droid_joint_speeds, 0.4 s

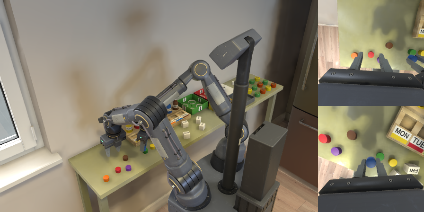R joints -27 46 21 96 -42 53 48, 421 84 61, 14 6 -99, 39 -92 0, 27. L joints -12 15 -13 107 -20 47 1, 457 249 118, 21 -3 -98, -14 -99 0, 45. Torso joints 491. Camera -460 908 1053, 58 -62 -53, -74 -67 -2

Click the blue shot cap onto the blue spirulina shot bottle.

[0.52, -0.34, 0.09, 0.11, 0.07, 0.07, -0.49, 1.00, 0.01, 0.26, -0.12, 0.25, -0.11, -0.41, 0.39, 0.59, 0.001]
